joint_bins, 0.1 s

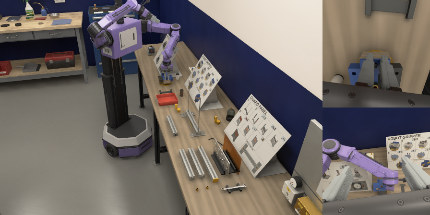R joints 130 39 101 117 86 69 18, 389 48 560, 47 67 -57, 82 -57 0, 94. L joints 86 33 75 102 57 89 -6, 460 85 82, -1 0 -100, -77 -64 1, 14. Torso joints 816. Base. Camera 1741 -1558 1138, -53 65 -54, 78 63 -2

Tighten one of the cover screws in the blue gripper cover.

128 128 128 128 128 128 128 255 128 128 128 128 128 127 130 39 128 128 128 128
